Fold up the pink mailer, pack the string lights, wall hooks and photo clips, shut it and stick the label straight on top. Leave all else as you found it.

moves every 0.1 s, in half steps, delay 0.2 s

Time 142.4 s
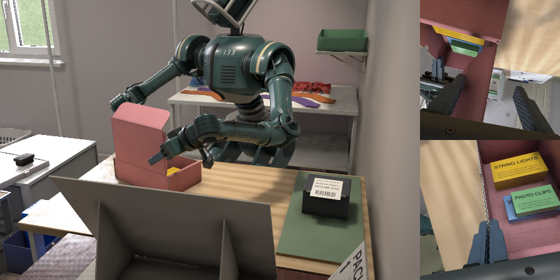C520 R453637594558567454439499421002e419613693 L464620537436557551439503421069e556607555

L493500507500500500460
L494500509500500500460
L494500509500498500460
L494500509500498500460
L494500509
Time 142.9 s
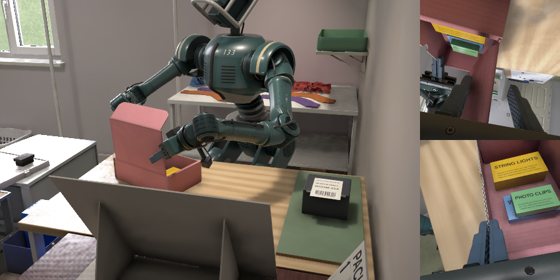C520 R453637594558567454439499421002e419613693 L463620538436557551439503421047e555607555

L494500509
L493500507
L494500506
hold
hold
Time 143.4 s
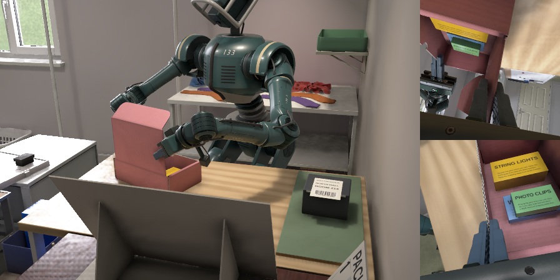C520 R453637594558567454439499421002e419613693 L462620540436557551440503420007e555608555

L495500503500500500540
L495500503500500500540
L497500502500498500540
L500502500500498500540
L502500499500500500540
L500500500500500500533
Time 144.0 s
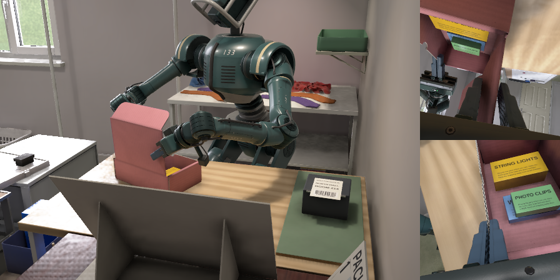C520 R453637594558567454439499421002e419613693 L461620541436557551439503420032e555608555

hold
hold
hold
hold
L508494495
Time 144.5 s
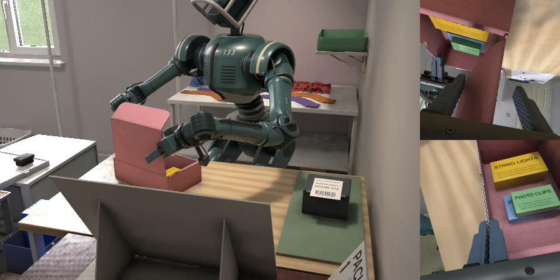C520 R453637594558567454439499421002e419613693 L461620541436557551439503420070e555608555

L525484484
L536474474
L539470472
L538468475
L538464475499500498500
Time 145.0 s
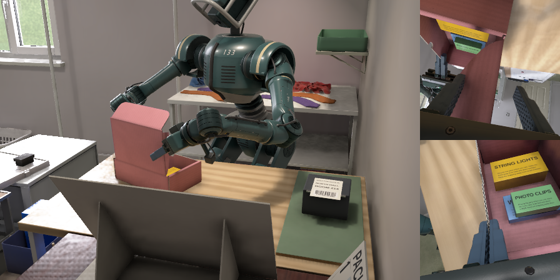C520 R453637594558567454439499421002e419613693 L466616537436557551439503420070e557606555

L530450483497500495500
L518428495493500493500
L511410505488500489500e494448480
L509402506487500487500e488438479
L499408510487500487500e475442483
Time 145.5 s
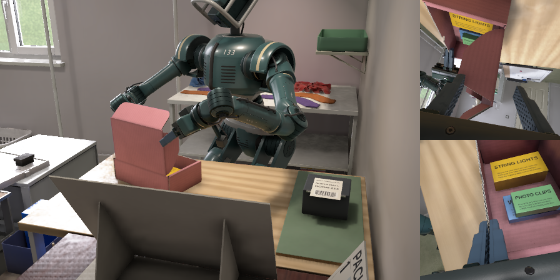C520 R453637594558567454439499421002e419613693 L474602533438562549440502420070e560600552

L483426518487500487500
L458448530487500484500
L434474538487500484500
L420492545487502484500
L415496549487500484500
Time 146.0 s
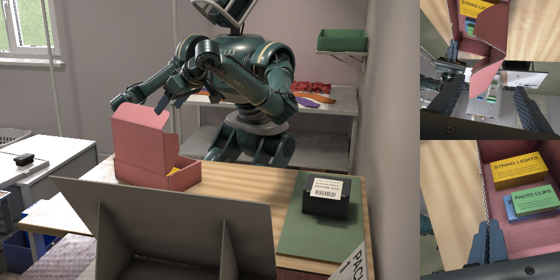C520 R453637594558567454439499421002e419613693 L469583538447575540440500420070e552586548

L413496550487500484500
L413496550487500484500
L433496539491500487500
L467498519
hold
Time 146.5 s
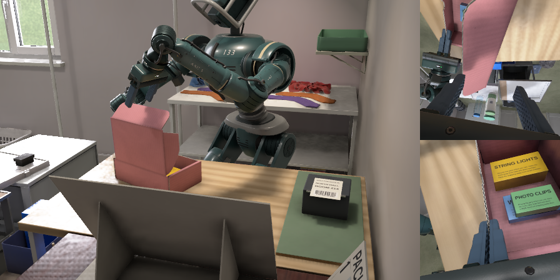C520 R453637594558567454439499421002e419613693 L447582551459586531439500421070e530577553

hold
hold
L498518497
L496536498498502501500
L503542508
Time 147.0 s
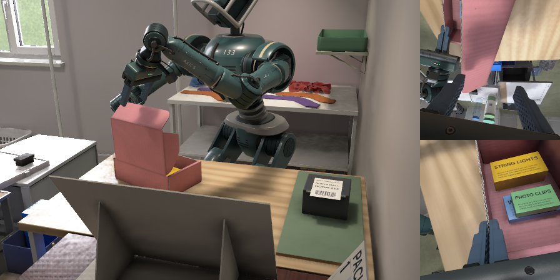C520 R453637594558567454439499421002e419613693 L444582553460587531439500420070e526575554

L514534522500502500500
L526530533
L531530540e538532489
L531532540
L529536536
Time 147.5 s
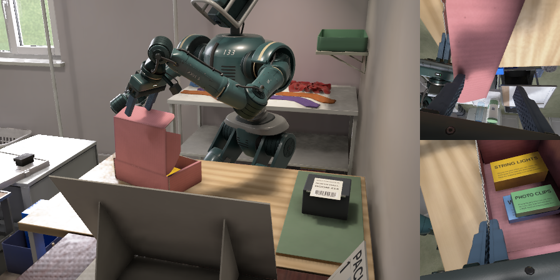C520 R453637594558567454439499421002e419613693 L447591557461587531439500421070e530583553

L524542530
L519548526
L514552517
L508554509
L498556497
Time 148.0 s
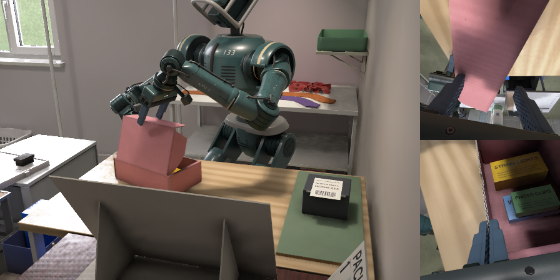C520 R453637594558567454439499421002e419613693 L454601565461587531439500421070e539591552

L491552487
L492534488
L496516493
hold
hold
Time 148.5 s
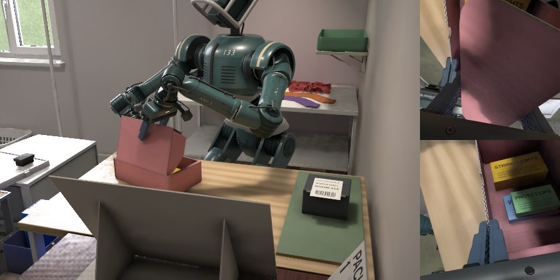C520 R453637594558567454439499421002e419613693 L453612565461587531439500421070e542597553

L502514499492500491500
L504524499486500483500
L506532501485500477500
L506534501485500477500
L503526501491500482500
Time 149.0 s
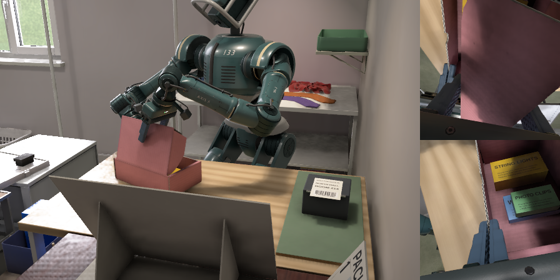C520 R453637594558567454439499421002e419613693 L454615564468592523439499421071e540596553

L503518501498500489500
L502510503
hold
L502506503503500498496
L502500506507500503500
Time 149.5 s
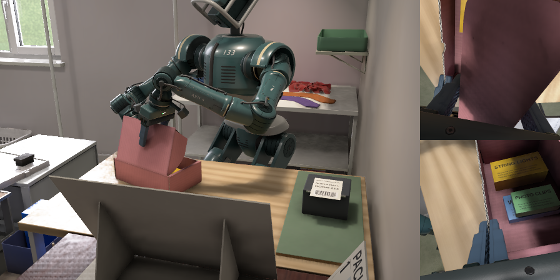C520 R453637594558567454439499421002e419613693 L454617564474595518438498421071e537595553

L505494511509502511496
L505488516511502517500
L504482517511504517496
L504480517512504518500
L503484519509504518496
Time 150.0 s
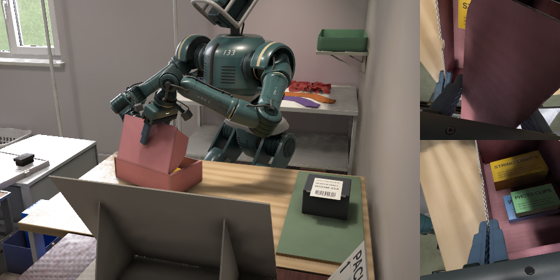C520 R453637594559567455440499420002e419613693 L455616565464591521439494421065e543597553

L508498523495504522500
L511512528484504523496
L511512524487504516500
L505504516496504505496
hold
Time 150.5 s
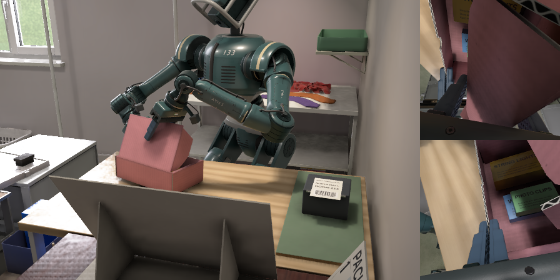C520 R453637594559567455441498419002e419613693 L457616568449585515441478422061e551601553

L499498510504504499496
L499498510504504499500
L499498510503504498496
L498500508502504499500
L497514507498502504496
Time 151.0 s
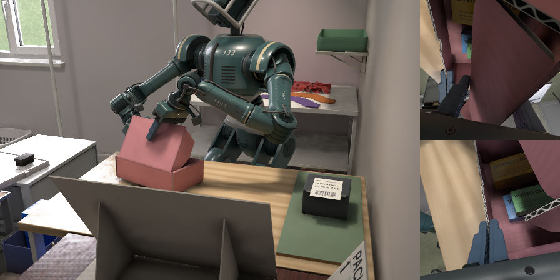C520 R453637594559567455441498419002e419613693 L457617568448584514441476423053e553602553

L499530506491502508500
L505538511488502510496
L509538518488500510500
L512536518489500509496
L510534515490502507500
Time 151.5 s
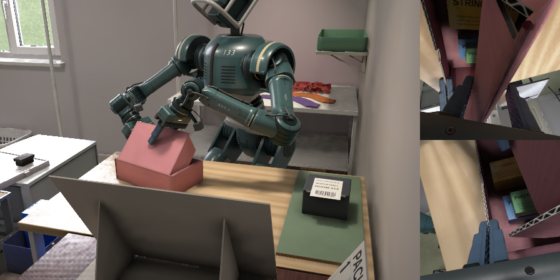C520 R453637594560567455441499420002e419613692 L458622570442581507443465426047e558606554

L510536515493502504500
L510538515497502499500
L509534513501500497500
hold
L502516503506500494497
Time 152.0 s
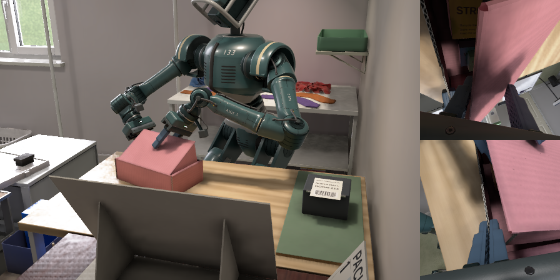C520 R453637594559567455440499420002e419613693 L459627572437577501445456429045e563608556

L502514503
L502514503504502492500
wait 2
R497500495498502501514 L505512508508500490509
R496498498 L509510511511500488500
R480484506 L513510516515500486500
R466466518 L509504511512498490500
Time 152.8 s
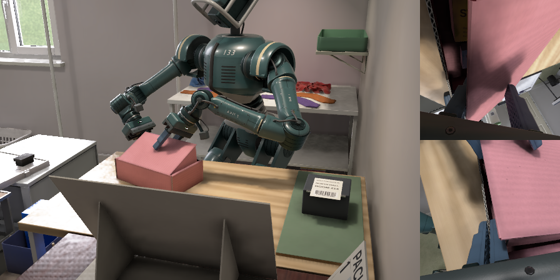C520 R453637594559567455441499420012e419613693 L460628573437578500446456428051e564609556

R456456524500502500500 L509504513511498491500
R450452523 L510506515512498490500
R442452514504500502500 L510510515521500484500
R429452501503500505500 L513516516528500477500
R418448492503500505500 L513524516531500475500
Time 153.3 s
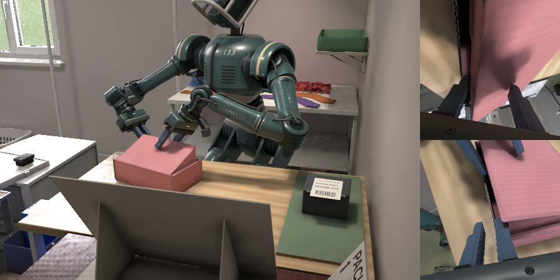C520 R446630599559567455440499420016e416609697 L462628576441581506445465424055e563609556

R423454493505500504500 L509518513529502479500
R453472495504500502500 L507516510522502483500
R482490498 L504520507517500486500
L503524505511500491500
L502522503506500494500
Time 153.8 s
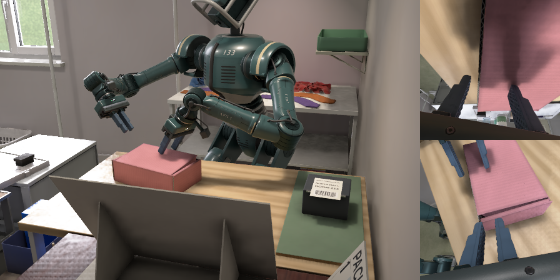C520 R429618598557570458440500420016e413600692 L464631579456586525441493420054e559609556

L501514502
hold
hold
hold
R499500491489470524500 L498490501502498496500
R496498483476442547500 L496468501502494496500
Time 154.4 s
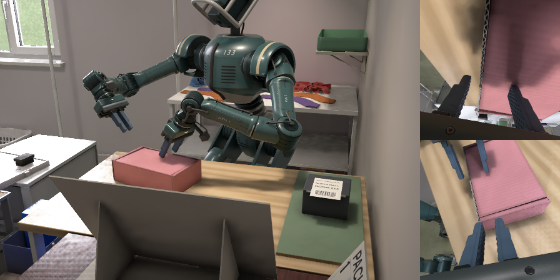C520 R429618598557571458440500420016e413600692 L465634579459586529441498420054e559610556

R496494476471428557500 L492448498502492499500
R495494477471428557500 L493442500500492500500
R494494476471428557500 L491444501501494502500
R492494474471428557500 L492448498501494502500
R494492473471426557500 L496466498500496500500
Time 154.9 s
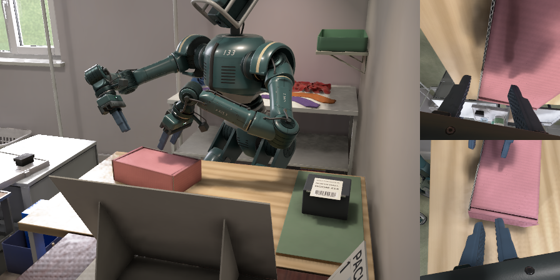C520 R428617594545583468488470405016e413593683 L464625580459587528445500417054e555607555

R494492473471428555500
R493492471471428557500 L500500500
R493490471473432554500
R498494482483458533500
hold
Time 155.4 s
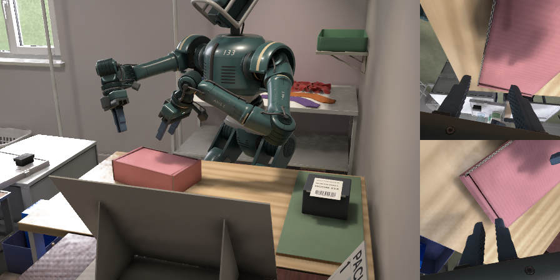C520 R426616587519592466564463433016e414587677 L463618580458587527447500415054e552604554

R500500500498498501500
R500500500
hold
hold
B502496506
B505488516
